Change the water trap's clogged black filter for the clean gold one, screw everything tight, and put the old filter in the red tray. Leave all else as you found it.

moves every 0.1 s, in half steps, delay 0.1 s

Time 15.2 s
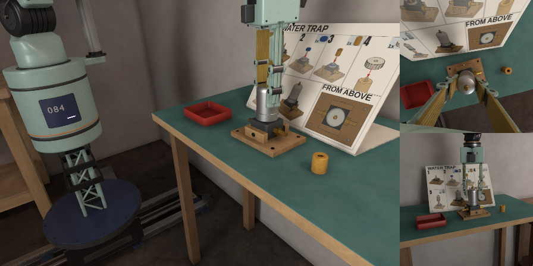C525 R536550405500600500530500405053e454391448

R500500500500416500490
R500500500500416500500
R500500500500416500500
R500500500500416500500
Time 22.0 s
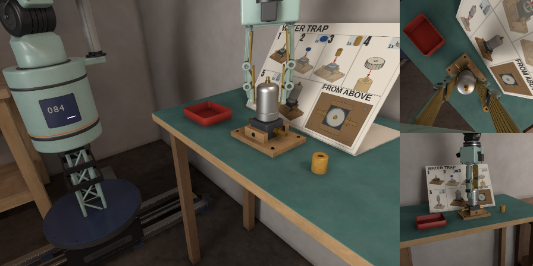C525 R536550405500600500592500460062e454391448

R500500500500584500500
R500500500500584500500
R500500500500582500500
R499500501500582500500
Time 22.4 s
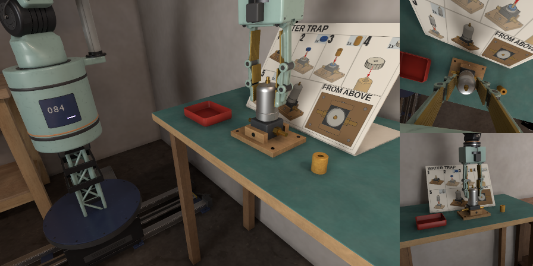C525 R536550405500600500552500414062e454391448

R500500500500584500500
R500500500500578500500
R500500500500568500500
R500500500500548500500
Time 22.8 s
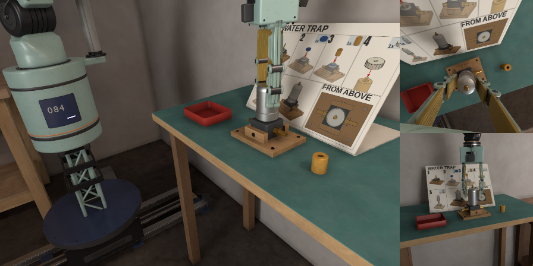C525 R536550405500600500496500400062e454391448

R500500500500524500500
hold
hold
hold
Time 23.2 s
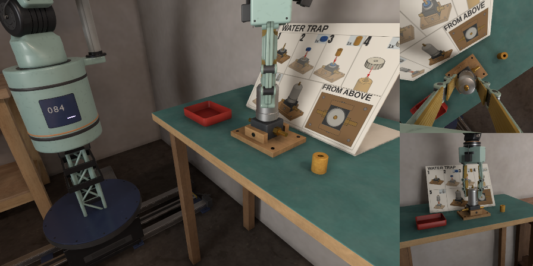C525 R536550405500600500479500402062e454391448

R500500500500490500460
R500500500500476500460
R500500500500456500460
R500500500500438500500
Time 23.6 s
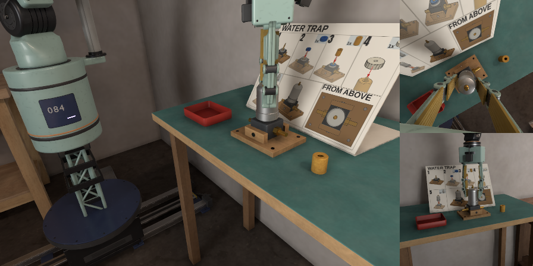C525 R536550405500600500497500400054e454391448

R500500500500426500460
R500500500500420500490
R500500500500418500490
R500500500500416500490
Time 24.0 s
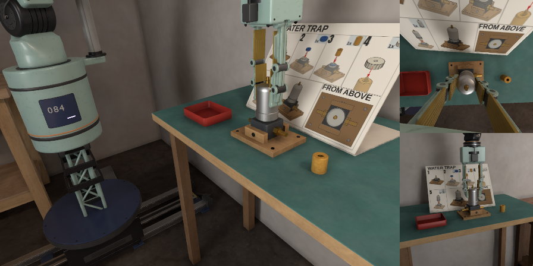C525 R536550405500600500551500414053e454391448

R500500500500416500500
R500500500500416500500
R500500500500418500500
R500500500500418500500
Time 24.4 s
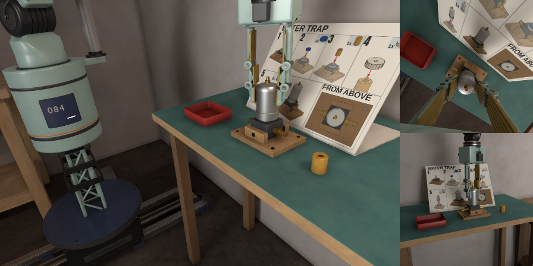C525 R536549405500600500591500459053e454391448

R500500500500416500500
R500500500500416500500
R500500500500416500500
R500500500500416500500
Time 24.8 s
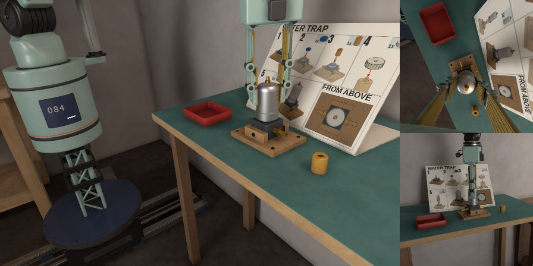C525 R536549405500600500598500520053e454391448

R500500500500418500500
R500500500500418500500
R500500500500416500500
R500500500500416500500
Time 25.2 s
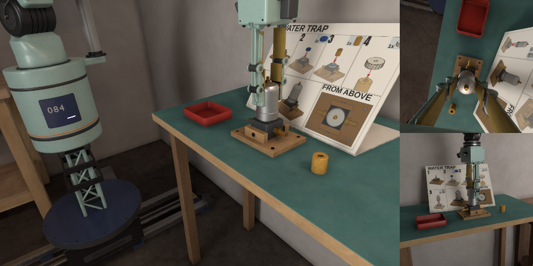C525 R536549405500600500569500573053e454391448

R500500500500418500500
R500500500500418500500
R500500500500416500500
R500500500500416500500
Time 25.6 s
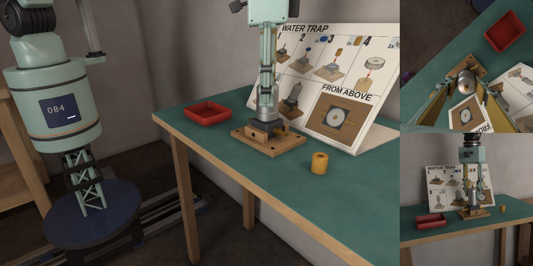C525 R536549405500600500514500599053e454391448

R500500500500416500500
R500500500500416500500
R500500500500418500500
R500500500500418500500
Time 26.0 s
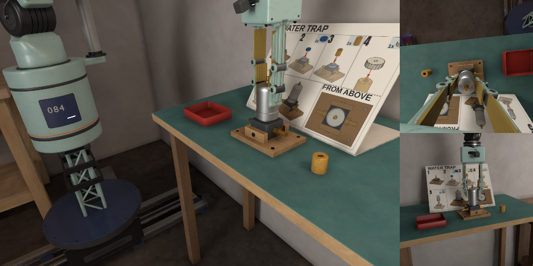C525 R536549405500600500454500589053e454391448

R500500500500416500500
R500500500500416500500
R500500500500418500500
R500500500500418500500
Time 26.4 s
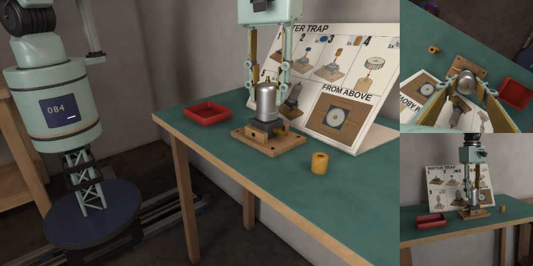C525 R536549405500600500411500546053e454391448

R500500500500416500500
R500500500500416500500
R500500500500416500500
R500500500500418500500
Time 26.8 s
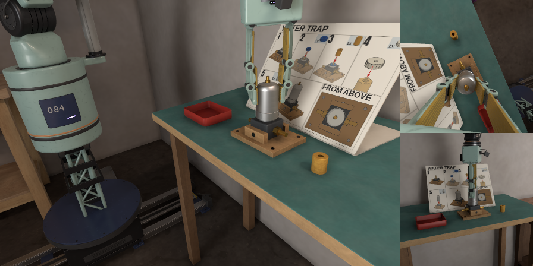C525 R536549405500600500401500487053e454391448

R500500500500418500500
R500500500500422500500
R500500500500432500500
R500500500500450500500
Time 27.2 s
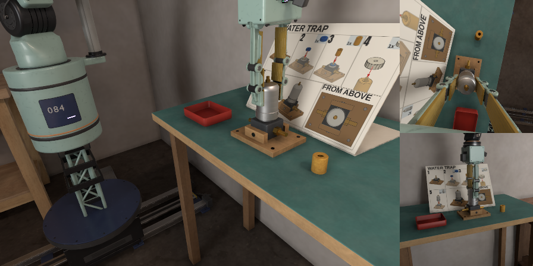C525 R536549405500600500423500436053e454391448

R500500500500476500500
hold
R500500500500500500500
hold
R500500500500504500510
R500500500500514500509
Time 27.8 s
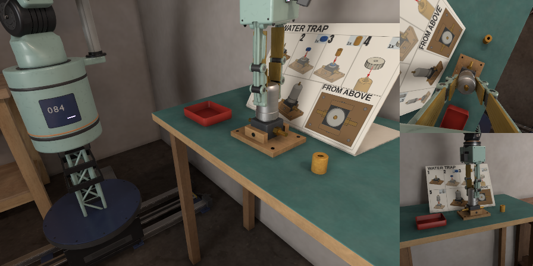C525 R536549405500600500431500428053e454391448

R500500500500530500500
R500500500500550500500
R500500500500568500500
R500500500500578500500
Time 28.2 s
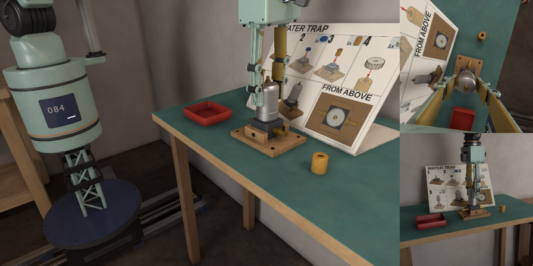C525 R536549405500600500414500449062e454391448

R500500500500582500500
R500500500500584500500
R500500500500584500500
R500500500500584500500
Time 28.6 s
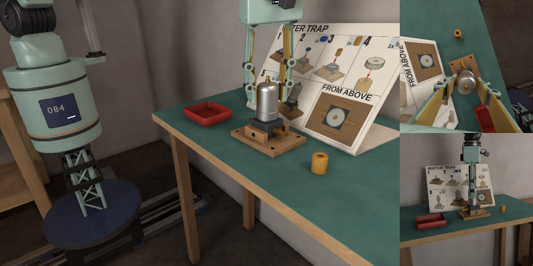C525 R536549405500600500400500508062e454391448

R500500500500584500500
R500500500500582500500
R500500500500582500500
R500500500500584500500
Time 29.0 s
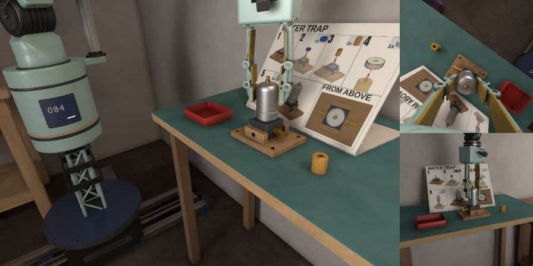C525 R536549405500600500423500564062e454391448

R500500500500584500500
R500500500500584500500
R500500500500584500500
R500500500500582500500
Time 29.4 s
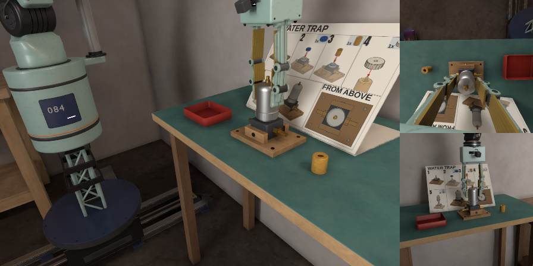C525 R535549405500600500475500597062e454391448

R500500500500582500500
R500500500500584500500
R500500500500584500500
R500500500501582501500
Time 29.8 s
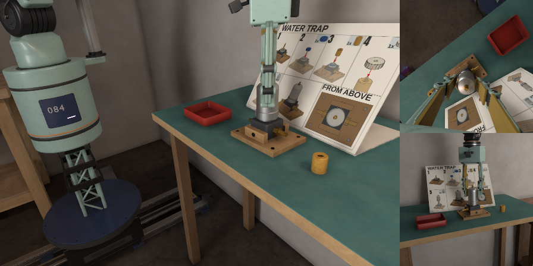C525 R535549405500600500536500593062e454391448

R500500500501574501500
R501500499500560500500
R500500500500536500500
hold
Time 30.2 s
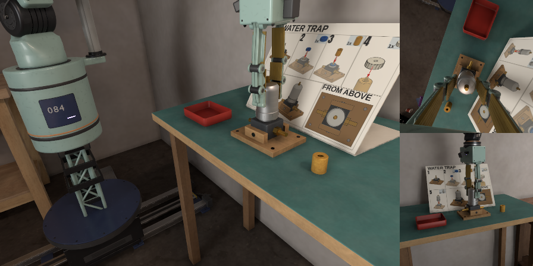C525 R536549405500600500576500565062e454391448

hold
hold
R500500500500490500460
R500500500500478500460
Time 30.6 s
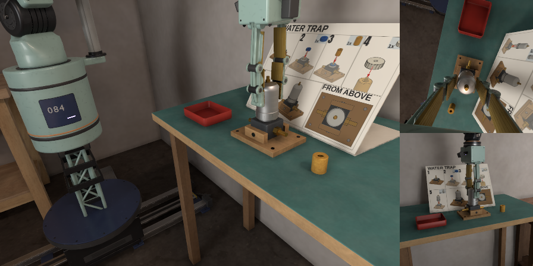C525 R536549405500600500577500564062e454391448

R499500501500456500460
R499500501500438500490
R499500501500424500490
R499500501500418500490
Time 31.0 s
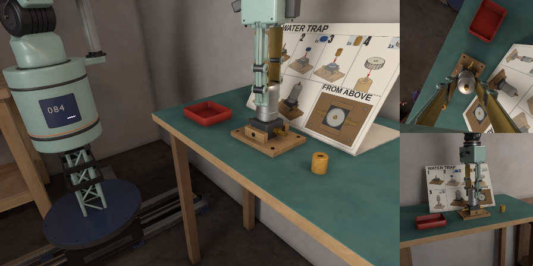C525 R536549405500600500550500587053e454391448

R499500501500416500500
R500500500500416500500
R500500500500416500500
R500500500500416500500
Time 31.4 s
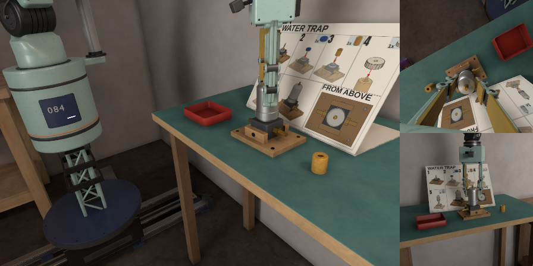C525 R536549405500600500491500600053e454391448

R500500500500416500500
R500500500500416500500
R500500500500416500500
R500500500500416500500
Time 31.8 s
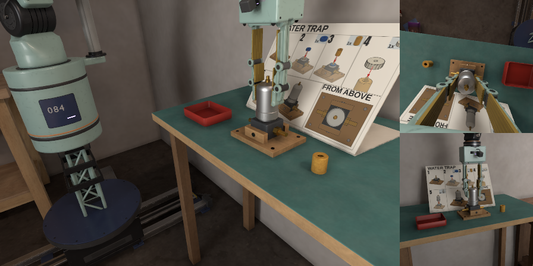C525 R536549405500600500435500576053e454391448

R500500500500416500500
R500498500500416500500
R500498500500418500500
R500496500500416500500
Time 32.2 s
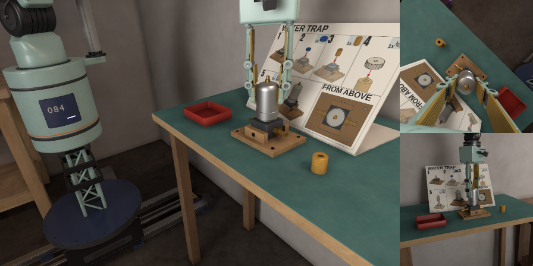C525 R536549405500600500403500524053e454391448

R500496500500416500500
R500496500500416500500
R500498500500418500500
R500496500500424500500
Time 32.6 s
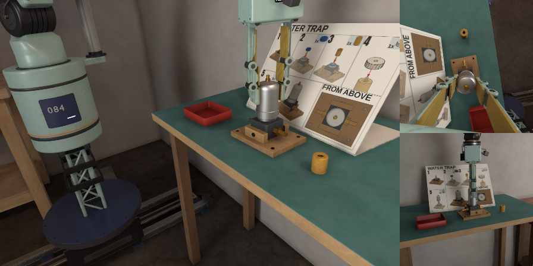C525 R536548405500600500407500463053e454391448

R500496500500434500500
R500496500500452500500
hold
hold
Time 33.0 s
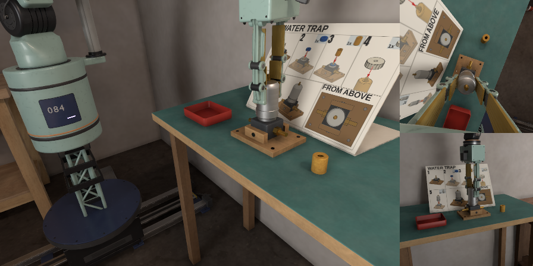C525 R536548405500600500431500428053e454390448

R500500500500500500500
hold
hold
R500482500
R500464500500502500500
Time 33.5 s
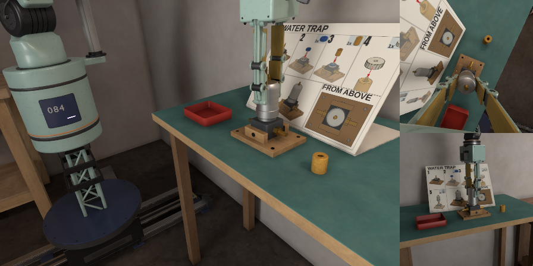C525 R536548405500600500431500428053e453390449

R499444501500510500500
R500438500500518500500
R497432500501532501500
R493428501501548501500
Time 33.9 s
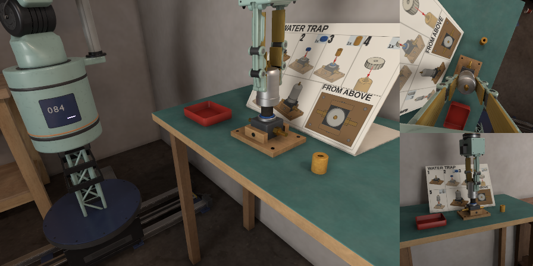C525 R536536405501600499424500434053e449383451

R484432504501564501500
R473436510501576501500
R455454516501582501500
R442474520501586501500
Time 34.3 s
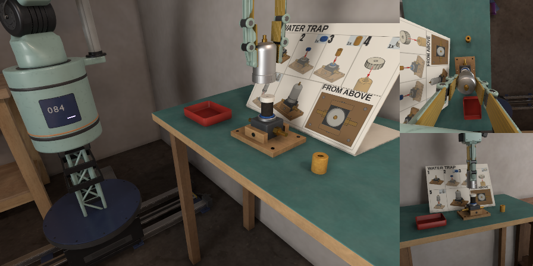C525 R531523407501600500402501478053e441374454

R437494522501586501500
R435506522501586501500
R435516522501586504500
R439524520501586504500
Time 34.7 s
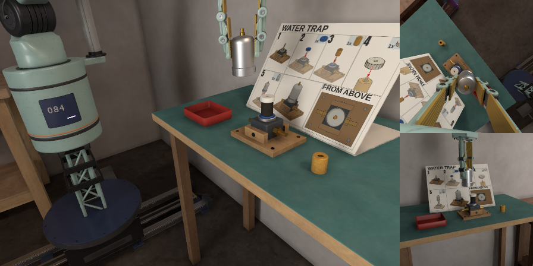C525 R518522411501600500409502541053e433366457

R446534519503584503500
R453544518501584501500
R459548515501582501500
R464554512500582503500
